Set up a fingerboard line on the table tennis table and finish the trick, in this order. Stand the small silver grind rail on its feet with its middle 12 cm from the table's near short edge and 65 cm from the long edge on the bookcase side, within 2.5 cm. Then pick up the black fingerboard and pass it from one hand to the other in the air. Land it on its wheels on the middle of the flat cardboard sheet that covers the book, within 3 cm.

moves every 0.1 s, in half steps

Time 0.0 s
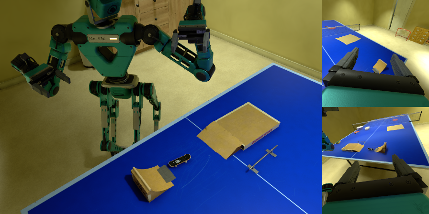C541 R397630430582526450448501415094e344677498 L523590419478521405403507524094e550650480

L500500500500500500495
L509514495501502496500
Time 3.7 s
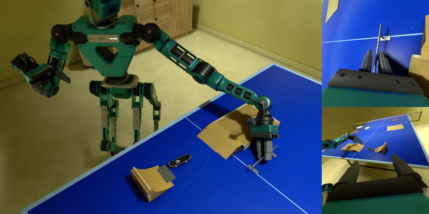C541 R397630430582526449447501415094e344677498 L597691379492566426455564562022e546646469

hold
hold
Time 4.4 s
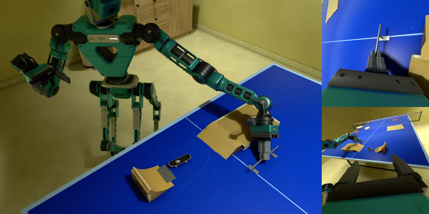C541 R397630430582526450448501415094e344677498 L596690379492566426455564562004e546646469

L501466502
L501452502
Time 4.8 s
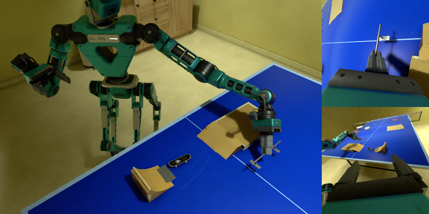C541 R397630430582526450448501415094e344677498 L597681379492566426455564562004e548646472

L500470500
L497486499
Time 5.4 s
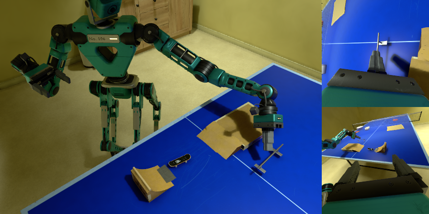C541 R397630430582526450448501415094e344677498 L596677379492566426455564562000e548646472

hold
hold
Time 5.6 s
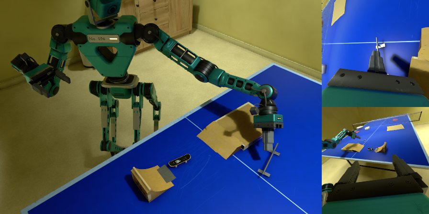C541 R397630430582526450448501415094e344677498 L596677379492566426455564562000e548646472

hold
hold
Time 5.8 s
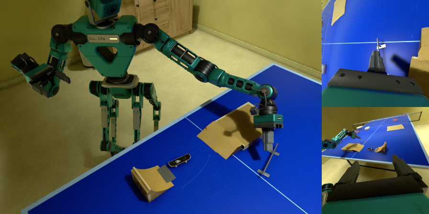C541 R397630430582526450448501415094e344677498 L597677379492566426455564562000e548646472

hold
L503506503501494504513
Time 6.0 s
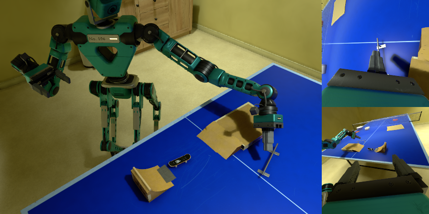C541 R397630430582526450448501415094e344677498 L596677379492566426455564562000e548646472

L505510509500486506530
L509514514501480510500
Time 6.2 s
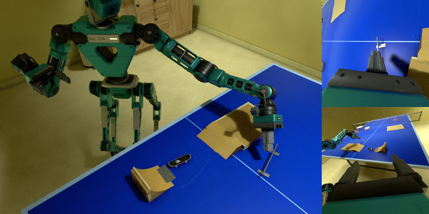C541 R397630430582526450448501415094e344677498 L597678380494566425451563560005e548647473

L511516515502476512529
L511514513501480510500
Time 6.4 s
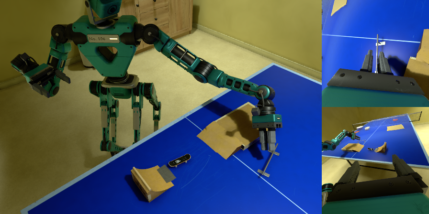C541 R397630430582526450448501415094e344677498 L598679381497567425445561557019e548650475

L506512511500486506512
L504508505501490504500
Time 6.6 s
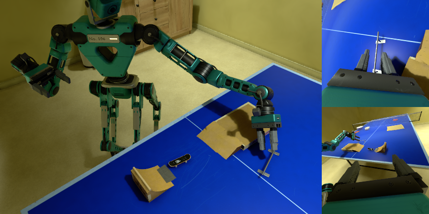C541 R397630430582526450448501415094e344677498 L599681383500567425438559552035e548651477

L501504502501494504500
L501502502
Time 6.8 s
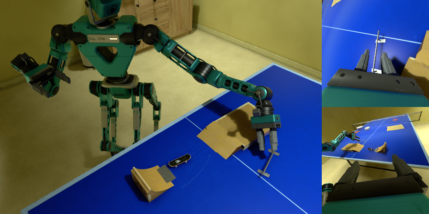C541 R397630430582526450448501415094e344677498 L599681383501567426436557551035e548651477

hold
hold
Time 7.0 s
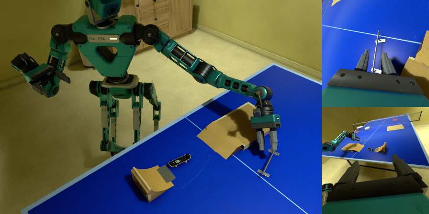C541 R397630430582526450448501415094e344677498 L599682383501567426436557551035e548652477

hold
L504520486500498500489
